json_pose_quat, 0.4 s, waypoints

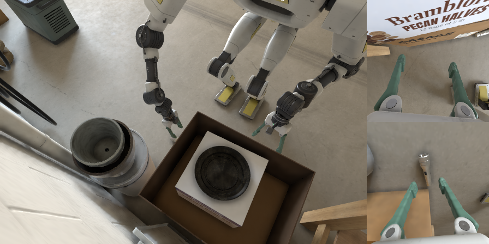R 529 -176 155, -4 22 -97, -99 -13 1, 62. L 416 289 375, 29 4 -96, -30 -95 -13, 124. Camera 928 238 1311, -36 -32 -88, -59 81 -5
{"right": {"position": [0.529, -0.176, 0.155], "rotation": [0.072, -0.747, 0.655, 0.088], "gripper": 0.062}, "left": {"position": [0.416, 0.289, 0.375], "rotation": [0.045, -0.976, 0.158, -0.142], "gripper": 0.124}}

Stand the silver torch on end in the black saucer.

{"right": {"position": [0.530, -0.176, 0.120]}, "left": {"position": [0.417, 0.290, 0.339], "rotation": [0.045, -0.976, 0.159, -0.142]}}
